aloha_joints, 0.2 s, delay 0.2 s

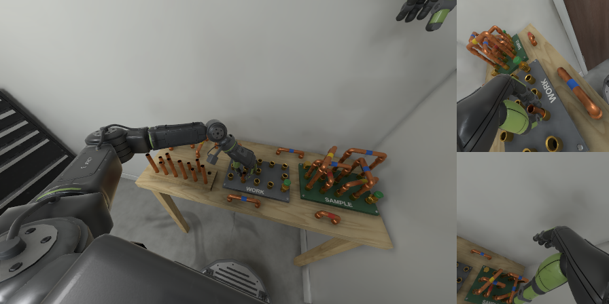R joints 129 26 -82 61 -94 99 -144, 551 -181 522, 0 0 -100, 100 -4 0, 96, tips 15 -12 123, 21 106 124, 4 106 125, -13 107 122, -28 104 102. L joints 69 43 -82 99 97 -54 -38, 445 77 49, -1 -4 -100, -7 100 -4, 7, tips 15 -35 124, 24 -56 126, 6 -57 125, -10 -43 55, -22 -42 50. Torso joints 458. Base. Camera 99 26 560, 64 22 -74, 32 -95 0
[1.205, 0.748, -1.425, 1.733, 1.699, -0.938, -0.667, 0.07, 0.015, -0.035, 0.124, 0.024, -0.056, 0.126, 0.006, -0.057, 0.125, -0.010, -0.043, 0.055, -0.022, -0.042, 0.050, 2.245, 0.452, -1.431, 1.056, -1.643, 1.731, -2.514, 1.00, 0.015, -0.012, 0.123, 0.021, 0.106, 0.124, 0.004, 0.106, 0.125, -0.013, 0.107, 0.122, -0.028, 0.104, 0.102, 0.458, 0.000, 0.000, 0.000]

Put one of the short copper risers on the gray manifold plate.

[1.204, 0.748, -1.426, 1.731, 1.699, -0.938, -0.668, 0.10, 0.015, -0.032, 0.124, 0.024, -0.058, 0.126, 0.006, -0.059, 0.125, -0.010, -0.043, 0.055, -0.021, -0.041, 0.051, 2.245, 0.451, -1.431, 1.055, -1.643, 1.731, -2.515, 1.00, 0.015, -0.012, 0.123, 0.021, 0.106, 0.124, 0.004, 0.106, 0.125, -0.013, 0.107, 0.122, -0.028, 0.104, 0.102, 0.458, 0.000, 0.000, 0.000]
